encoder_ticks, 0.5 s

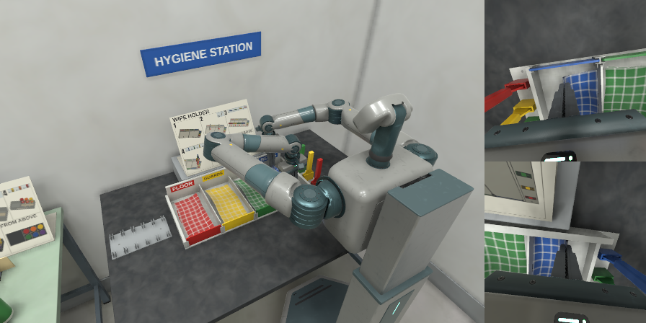R joints 92 6 -101 76 -88 87 69, 649 16 53, 0 -13 -99, 1 -99 13, 2. L joints 95 22 -103 125 -95 71 -76, 443 13 52, 0 -12 -99, -1 99 -12, 2. Torso joints 667. Base. Camera -389 658 982, 73 -33 -60, -43 -90 -4
3097,2116,901,2917,1047,3039,2837,2,3125,2303,873,3473,965,2859,1181,2,667,0,0,2048

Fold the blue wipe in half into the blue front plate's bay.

3084,2142,876,2940,1023,3033,2839,1,3090,2267,864,3444,923,2831,1198,1,667,0,0,2048
